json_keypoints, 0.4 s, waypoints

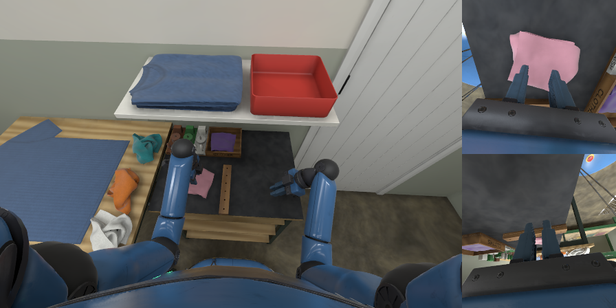R 430 -157 90, 0 60 -80, -100 0 0, 15. L 483 181 74, 6 0 -100, 99 -12 6, 36. Head 3 54. Camera 103 4 795, 58 3 -81, 5 -100 0
{"right": {"points": [429.6, -229.7, 185.2, 447.4, -157.3, 89.6, 412.0, -157.2, 89.6]}, "left": {"points": [475.1, 181.6, 193.7, 510.3, 177.8, 75.7, 455.2, 184.2, 72.2]}, "head": [0.051, 0.950]}

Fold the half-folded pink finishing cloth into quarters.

{"right": {"points": [429.7, -229.6, 185.2, 447.5, -157.2, 89.5, 412.1, -157.2, 89.5]}, "left": {"points": [429.8, 183.5, 170.5, 465.1, 174.6, 52.8, 411.5, 188.9, 48.8]}, "head": [0.053, 0.949]}
